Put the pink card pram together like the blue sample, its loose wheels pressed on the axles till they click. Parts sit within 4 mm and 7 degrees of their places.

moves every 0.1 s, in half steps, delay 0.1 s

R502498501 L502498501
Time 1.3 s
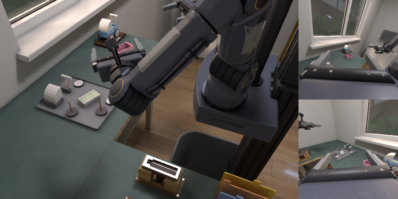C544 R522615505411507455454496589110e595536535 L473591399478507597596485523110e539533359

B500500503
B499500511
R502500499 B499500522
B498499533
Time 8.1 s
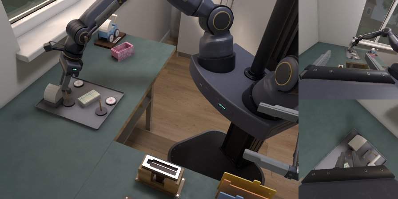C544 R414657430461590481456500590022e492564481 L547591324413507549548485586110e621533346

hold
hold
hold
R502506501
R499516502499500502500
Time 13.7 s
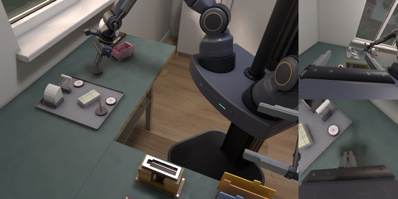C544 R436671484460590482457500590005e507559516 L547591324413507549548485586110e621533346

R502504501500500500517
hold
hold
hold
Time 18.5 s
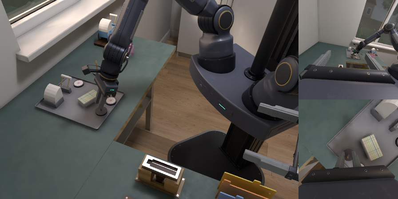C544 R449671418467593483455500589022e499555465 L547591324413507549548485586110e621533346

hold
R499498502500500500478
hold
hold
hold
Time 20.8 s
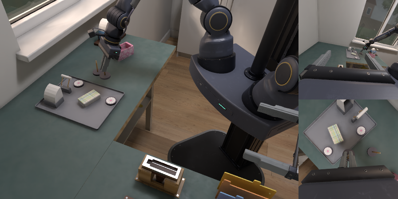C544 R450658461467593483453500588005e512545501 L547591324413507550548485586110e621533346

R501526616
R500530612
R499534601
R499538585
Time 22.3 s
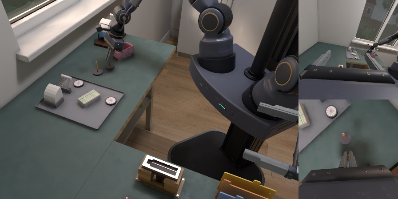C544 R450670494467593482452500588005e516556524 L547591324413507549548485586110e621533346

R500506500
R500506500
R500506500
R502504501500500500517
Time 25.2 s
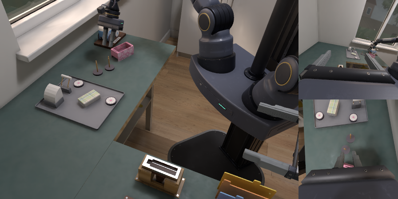C544 R450654502482589458409500540025e530568544 L547591324413507549548485586110e621533346

R503498519496460501500
R505498520496460501500
R505498518494460500500
R505498518494460500500
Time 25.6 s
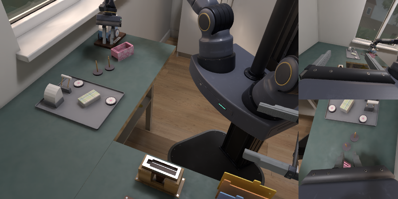C544 R451653506494587452401500512025e528577547 L547591324413507549548485586110e621533346

R505500520496460501500
R505500520496460499500
R505500518496460499500
R505500520494460498500
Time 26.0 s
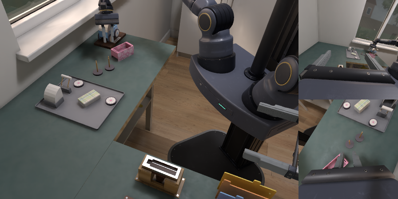C544 R451653510511585449402500479025e521586546 L547591324413507549548485586110e621533346

R504500522494462498500
R505502520497462497500
R507502521497460497500
R506502522497460497500
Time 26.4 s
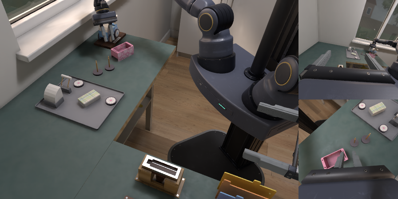C544 R452654514525583450410500456025e516591544 L547591324413507549548485586110e621533346

R506508522497462497500e461514468
R505514520497464497500e463514467
R507528512496474499500
R509542505498484499500
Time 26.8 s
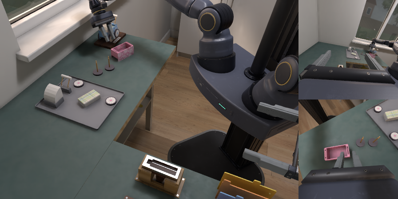C544 R453657519540581456426500432025e507596537 L547591324413507549548485586110e621533346

R508538500500492500500
R505522495
R505510497
hold
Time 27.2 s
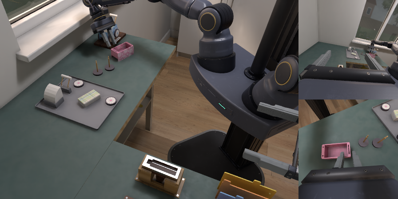C544 R454663518541581458429500430025e506599537 L547591324413507549548485586110e621533346

R502500501
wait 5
R502498499
hold
hold
hold
R503500497
R504504493
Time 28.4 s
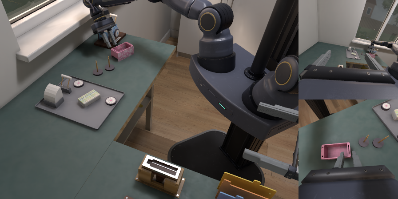C544 R454664518541581458429500430025e506599537 L547591324413507549548485586110e621533346

R510514488
R513524485
R517530482
R519530483
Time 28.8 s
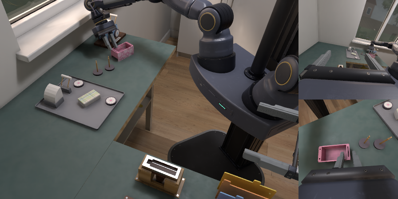C544 R456668516541581458429500430025e507600538 L547591324413507549548485586110e621533346

R516524486
R510516493
R505506495
hold
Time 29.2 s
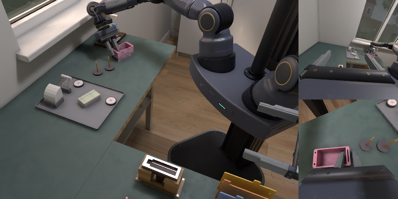C544 R458672513541581458429500430025e509601540 L547591324413507549548485586110e621533346

hold
R502498501502500501475
hold
hold
hold
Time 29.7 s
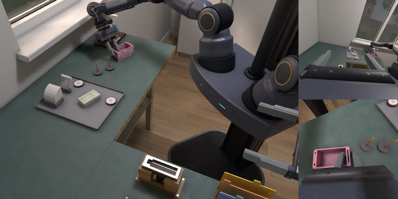C544 R459672513541581459429500430022e509601540 L547591324413507549548485586110e621533346

hold
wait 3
R500494500
R500488500
R502478499
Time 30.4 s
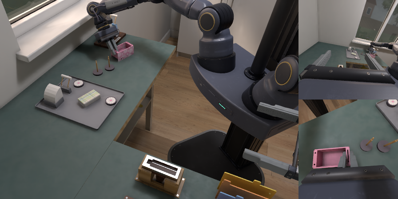C544 R458672513541581459429500430010e509601540 L547591324413507549548485586110e621533346

R504468499
R502452501
R501440498
R498436493505500505500
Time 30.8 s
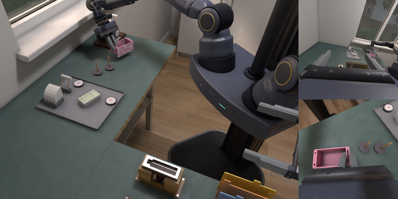C544 R458664513541581459429500430010e510597540 L547591324413507549548485586110e621533346

R496436486511500511500
R491448479518502517500
R487460472523504523500
R486468469526504526500
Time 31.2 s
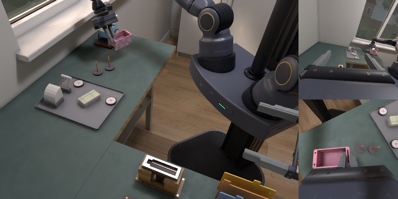C544 R457653510533588467428501430010e513587540 L547591324413507549548485586110e621533346

R484472469527504528500
R484474469527504528500
R484478469527504528500
R484482469530504527500
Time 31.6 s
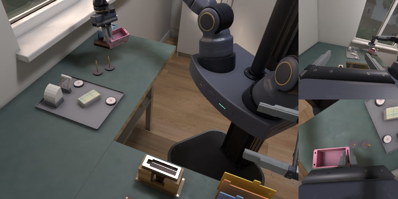C544 R453647503514598485426500433010e516574538 L547591324413507549548485586110e621533346

R484488469530504527500
R484492469530504527500
R484498469529504529500
R483500470530504527500
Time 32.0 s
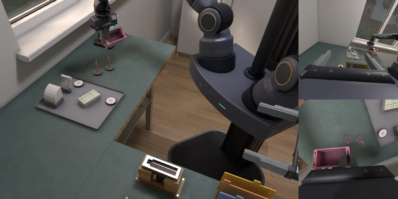C544 R449646496495600507424501435010e516564532 L547591324413507549548485586110e621533346

R484502469530504527500
R484504469530504527500
R486506469530504527500
R486510469532504526500
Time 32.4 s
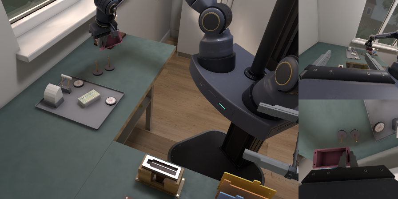C544 R445647490477593529422500437010e511559523 L547591324413507549548485586110e621533346

R486510469532504526500
R486512469530504525500
R486512469530504525500
R486514469531504523500
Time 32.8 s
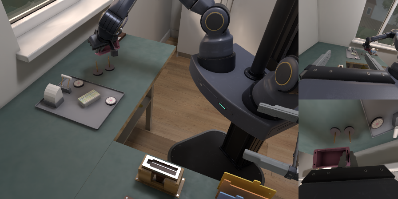C544 R441649483463578550420500440010e502562511 L547591324413507549548485586110e621533346

R487516472529504523500
R492518477522502519500
R496520484515502513500
R500516494509502507500e483528481
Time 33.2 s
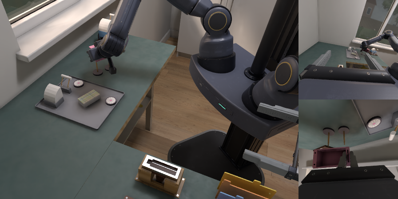C544 R439653478454562564419500441010e492569498 L547591324413507549548485586110e621533346

R501512498
hold
R502502501
hold
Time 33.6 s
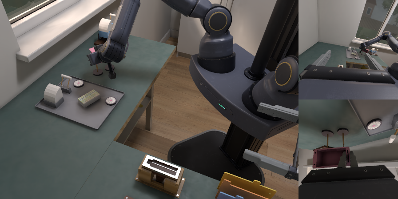C544 R438656477453559566419500442010e490573496 L547591324413507549548485586110e621533346

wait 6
R501500502
hold
hold
hold
R501500502502500501500
hold
R502504501
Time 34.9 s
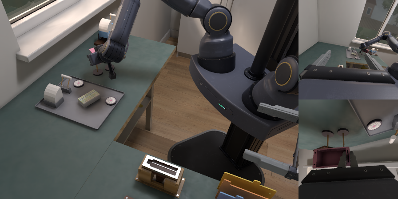C544 R438656477453559566419500442010e490573496 L547591324413507549548485586110e621533346

R502506501499500502500
R502508501
R501510502
R501510502
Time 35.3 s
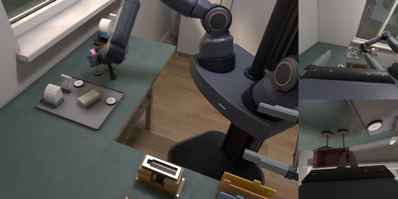C544 R438657477453558566418500442010e489574495 L547591324413507549548485586110e621533346

R502512501
R502510501
R500510500
R499510502
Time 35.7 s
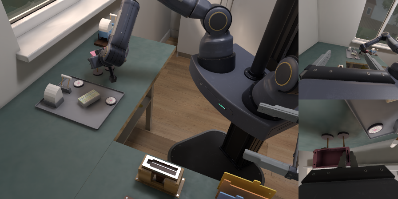C544 R439660477453558566419500442010e488576495 L547591324413507549548485586110e621533346

R502512501
R502510501
R502510501
R501510502
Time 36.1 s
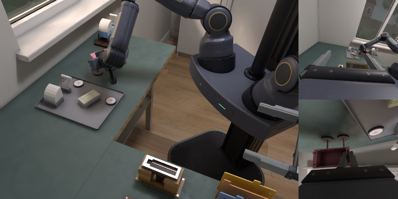C544 R438662477453558566419500442010e488578494 L547591324413507549548485586110e621533346

R501510502
R501510502
R502510501
R502510501
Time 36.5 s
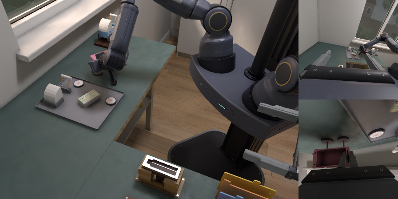C544 R438665477453558566419500442010e487579494 L547591324413507549548485586110e621533346

R502510501
R502512501
R502512501
R502510501
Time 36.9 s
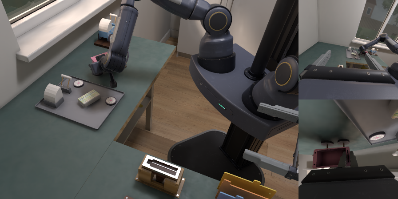C544 R438667477453558566419500442010e486581493 L547591324413507549548485586110e621533346

R502510501
R501510502
R499510502
R499510502e497514503
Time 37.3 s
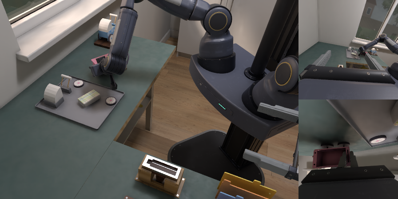C544 R439670477453558566419500442010e486583493 L547591324413507549548485586110e621533346

R502510501
R502510501
R502510501
R502508501
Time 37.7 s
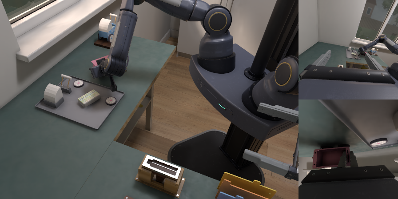C544 R438672477453558566419500442010e485585493 L547591324413507549548485586110e621533346

R502504501
R502502501
hold
hold
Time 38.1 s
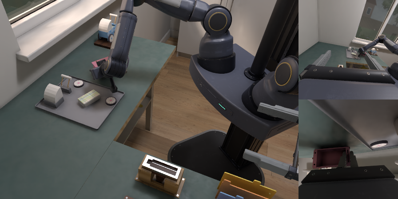C544 R439674477453558566419500442010e485586493 L547591324413507549548485586110e621533346

hold
R500498500500498500515
hold
hold
R501500502
